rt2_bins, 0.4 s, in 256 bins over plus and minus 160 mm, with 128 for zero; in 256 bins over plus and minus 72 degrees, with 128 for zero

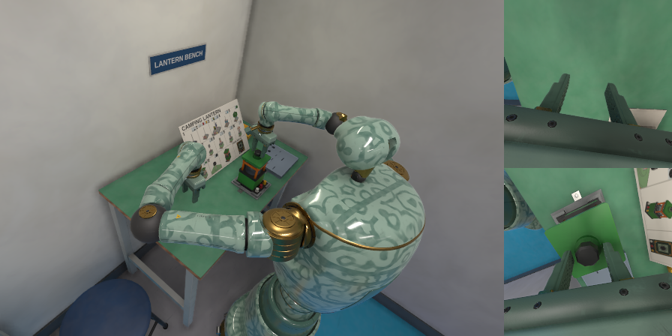R 520 -57 207, 0 0 -100, 98 19 0, 45. L 461 292 145, 0 0 -100, 98 19 0, 54. Base. Camera -118 578 923, 53 -52 -67, -54 -82 20

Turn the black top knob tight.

0 128 128 129 128 128 151 150 128 128 128 128 128 128 130 128 128 128
